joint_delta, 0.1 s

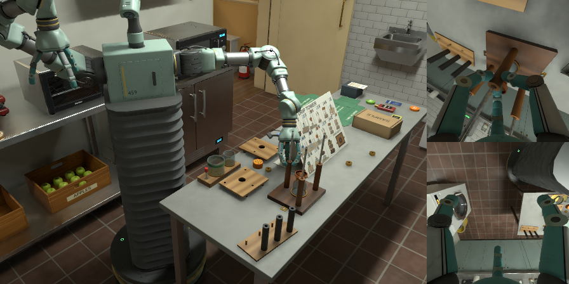R joints -29 134 68 100 -97 136 91, 364 -267 607, 0 0 -100, 0 100 0, 142, tips 0 -82 147, 71 41 147, -71 41 147. L joints 97 95 -126 99 -94 37 149, 390 551 145, 47 -16 -87, -82 28 -50, 20, tips 0 16 145, 14 -9 147, -17 -11 148. Torso joints 484. Base. Camera 1528 -109 1001, -83 24 -51, 28 96 -1

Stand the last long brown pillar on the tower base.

L500501499500503497498503t500502500i502499500m498499500 B500500500
